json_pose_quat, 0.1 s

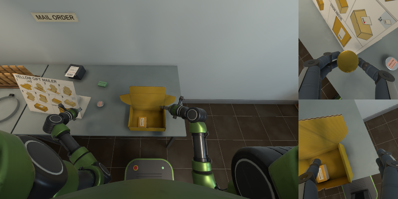R 451 -149 172, 44 1 -90, -26 -96 -14, 126, tips 0 -75 145, 12 74 147, -12 74 147. L 447 510 117, 37 38 -84, 69 -72 -2, 35, tips 0 26 144, 12 -25 146, -12 -27 146. Base. Head 0 60. Camera 99 1 924, 50 0 -87, 0 -100 0
{"right": {"position": [0.451, -0.149, 0.172], "rotation": [0.040, -0.964, 0.144, -0.220], "gripper": 0.126, "thumb": [0.000, -0.075, 0.145], "index": [0.012, 0.074, 0.147], "middle": [-0.012, 0.074, 0.147]}, "left": {"position": [0.447, 0.510, 0.117], "rotation": [0.113, -0.891, -0.358, -0.255], "gripper": 0.035, "thumb": [0.000, 0.026, 0.144], "index": [0.012, -0.025, 0.146], "middle": [-0.012, -0.027, 0.146]}, "base": [0.000, 0.000, 0.000], "head": [-0.002, 1.048]}

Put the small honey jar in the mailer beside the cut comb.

{"right": {"rotation": [0.041, -0.964, 0.144, -0.220], "index": [0.012, 0.074, 0.146], "middle": [-0.012, 0.074, 0.146]}, "left": {"position": [0.455, 0.447, 0.129], "rotation": [0.088, -0.913, -0.309, -0.252], "gripper": 0.020, "thumb": [0.000, 0.015, 0.141], "index": [0.012, -0.016, 0.144], "middle": [-0.012, -0.017, 0.144]}}
